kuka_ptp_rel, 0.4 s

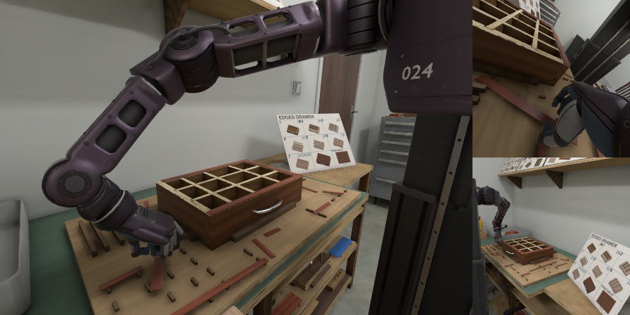R joints 81 23 -137 55 128 -81 -150, 440 -238 45, -2 -18 -98, -99 13 0, 17, tips 14 19 90, 14 60 91, 5 36 62, -8 33 55, -18 33 50. Torso joints 731. Base. Camera 449 142 322, -39 -89 -25, -92 40 0

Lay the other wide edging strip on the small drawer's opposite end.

PTP_REL {A1 0.44, A2 2.54, A3 -2.30, A4 -0.52, A5 0.54, A6 0.62, A7 -3.27}
